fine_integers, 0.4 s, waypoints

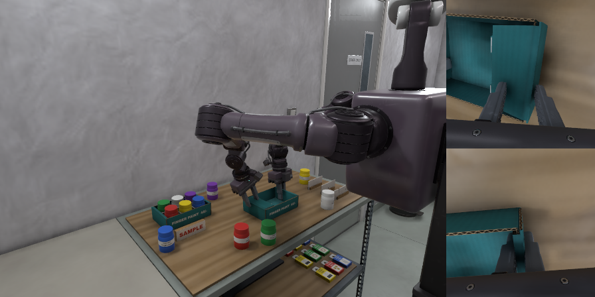R 520 -66 31, -13 -1 -99, 5 -100 0, 9. L 508 118 69, -1 -37 -93, -5 93 -37, 36. Base. Camera -253 769 553, 80 -54 -26, -57 -82 -2
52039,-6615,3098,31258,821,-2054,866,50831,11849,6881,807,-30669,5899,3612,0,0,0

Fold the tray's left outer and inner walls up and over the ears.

51922,-6618,2487,31294,892,-2209,0,51099,11195,3930,783,-30081,-7,3593,-6,-1,-4
